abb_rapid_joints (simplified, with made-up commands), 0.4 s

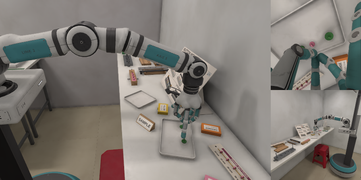R joints 4 71 40 0 69 5, 798 -53 881, 0 0 -100, 99 -15 0, 3, tips 0 -9 143, 104 -34 137, 7 8 143, -6 7 144, -107 -35 134. Torso joints 700. Base. Camera 486 -620 1366, 13 87 -48, 99 -15 0
MoveAbsJ [4.2,71.2,39.9,0.1,69.0,4.5], v10, fine, tool0;
g_MoveTo 3.1;
Set_thumb [0.0,-8.7,142.6];
Set_index [103.6,-33.8,137.2];
Set_middle [7.0,7.8,143.3];
Set_ring [-6.5,7.0,143.7];
Set_little [-106.5,-34.7,134.3];
Set_torso [699.5];
Set_base [0.0,0.0,0.0];

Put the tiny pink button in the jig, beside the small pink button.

MoveAbsJ [5.8,73.6,37.4,0.1,68.6,-1.5], v80, fine, tool0;
g_MoveTo 13.3;
Set_thumb [0.0,-14.7,146.6];
Set_index [112.6,-36.8,129.2];
Set_middle [9.0,11.6,146.4];
Set_ring [-8.5,12.0,146.7];
Set_little [-112.5,-36.6,129.3];
